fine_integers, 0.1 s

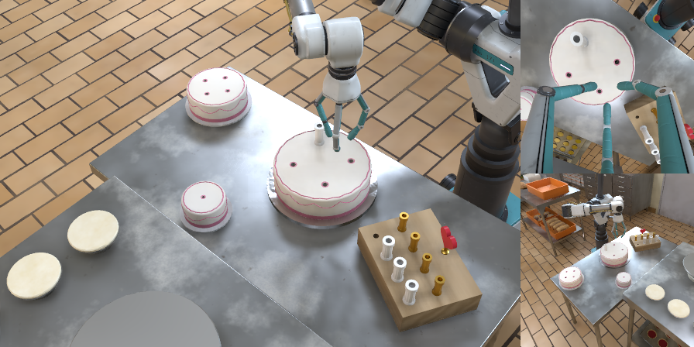R 502 -115 206, 0 0 -100, -18 98 0, 42, tips 0 -27 199, 24 14 199, -24 14 199. Base. Camera 1246 674 1292, -37 -56 -74, -80 60 -6
50169,-11524,20649,2789,-31263,63,4191,0,-2750,19902,2353,1370,19930,-2376,1351,19887,0,0,0

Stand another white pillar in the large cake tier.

52047,-4938,20030,3198,-31214,51,4203,0,-2755,19899,2309,1311,19921,-2385,1354,19881,9,-6,3
